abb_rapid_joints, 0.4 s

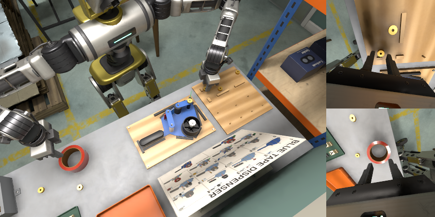R joints 112 103 -96 129 -84 105 -46, 264 -406 1004, 0 0 -100, -96 29 0, 44. L joints 83 65 -94 124 82 -83 -58, 355 248 891, 0 0 -100, 89 -45 0, 33. Torso joints 403. Base. Camera 653 -209 1659, -38 26 -89, 61 79 -3
T_ROB_R: MoveAbsJ [112.3,102.6,-96.5,129.3,-84.0,104.9,-45.5], vmax, fine, tool0;
T_ROB_R: g_MoveTo 44.1;
T_ROB_L: MoveAbsJ [83.0,65.2,-94.0,123.8,81.9,-82.9,-57.6], vmax, fine, tool0;
T_ROB_L: g_MoveTo 32.9;
Set_torso [402.5];
Set_base [0.0,0.0,0.0];

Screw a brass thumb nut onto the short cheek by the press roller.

T_ROB_R: MoveAbsJ [112.3,102.5,-96.4,129.2,-83.9,105.0,-45.5], vmax, fine, tool0;
T_ROB_L: MoveAbsJ [81.9,65.0,-94.6,123.4,80.6,-81.7,-57.6], vmax, fine, tool0;
